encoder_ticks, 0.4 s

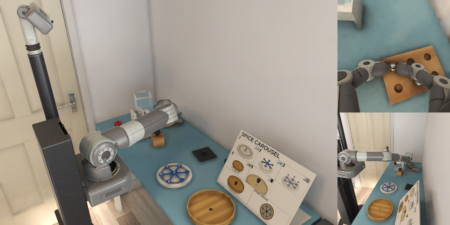R joints -9 89 63 61 109 -31 -84, 689 584 17, 28 59 -76, 94 -33 8, 13, tips 0 -21 157, 30 125 157, 0 15 160, -30 123 158. Torso joints 846. Camera -187 -1023 1073, 44 76 -47, 85 -52 -5
1941,3061,2767,2743,3289,1693,1087,13,0,-21,157,30,125,157,0,15,160,-30,123,158,846

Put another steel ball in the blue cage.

1940,3064,2766,2739,3288,1692,1085,0,0,-18,157,30,124,157,0,9,160,-30,125,156,846
